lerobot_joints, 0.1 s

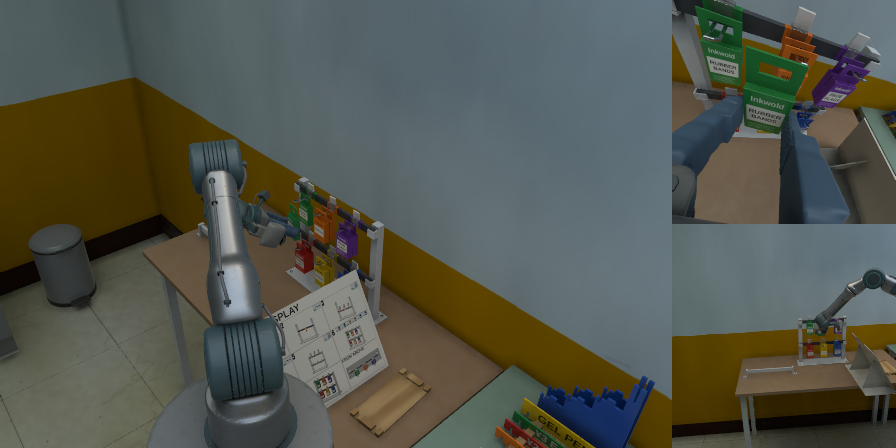R joints -45 57 81 -73 60 -54, 653 335 305, 68 -49 -55, -54 -84 8, 49. Torso joints 349. Base. Camera -479 -482 1240, 72 43 -55, 51 -86 1
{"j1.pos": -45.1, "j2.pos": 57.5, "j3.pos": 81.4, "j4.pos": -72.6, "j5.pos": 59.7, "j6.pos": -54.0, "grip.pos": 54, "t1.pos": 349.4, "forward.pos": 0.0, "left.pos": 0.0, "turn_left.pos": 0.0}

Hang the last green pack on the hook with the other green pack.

{"j1.pos": -44.8, "j2.pos": 60.0, "j3.pos": 79.6, "j4.pos": -83.5, "j5.pos": 53.1, "j6.pos": -50.1, "grip.pos": 50, "t1.pos": 349.4, "forward.pos": 0.2, "left.pos": -0.2, "turn_left.pos": 0.0}
